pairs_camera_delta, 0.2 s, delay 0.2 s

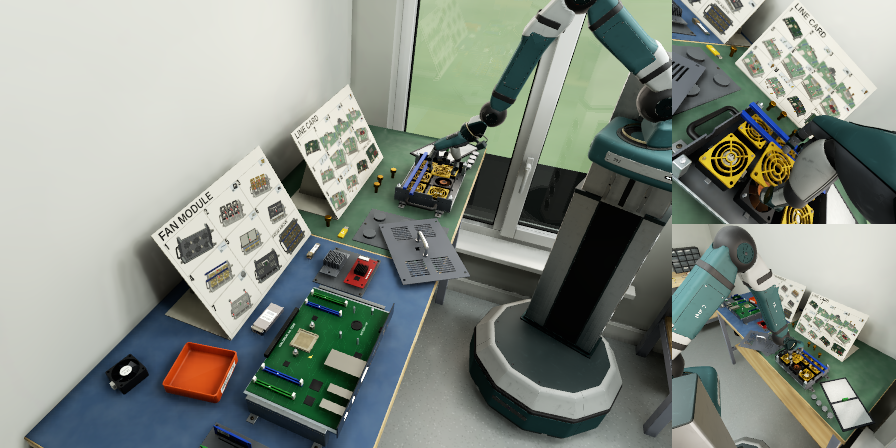R 344 -178 1442, -1 78 63, -93 -24 29, 37, tips 15 11 125, 15 82 126, 7 44 66. Base. Camera 832, 0 -79 -62

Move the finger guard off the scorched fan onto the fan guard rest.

position x=-81 y=+29 z=-47 rotation rx=+0.1 ry=-6.5 rz=-5.2 grip=-15 thumb thumb_x=+0 thumb_y=+7 thumb_z=+0 index index_x=+0 index_y=-6 index_z=+0 middle middle_x=+0 middle_y=+1 middle_z=-2 | base forward=+0 left=+0 turn_left=+0.0
